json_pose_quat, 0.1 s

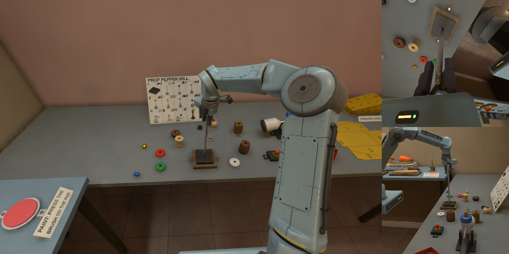R 593 79 266, 0 -1 -100, -82 -57 1, 23. Camera 24 181 738, 75 -3 -66, -5 -100 0
{"arm": {"position": [0.593, 0.079, 0.266], "rotation": [0.005, 0.887, -0.461, 0.003], "gripper": 0.023}}

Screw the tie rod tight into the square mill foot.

{"arm": {"position": [0.597, 0.077, 0.265], "rotation": [0.008, 0.968, -0.252, 0.001]}}
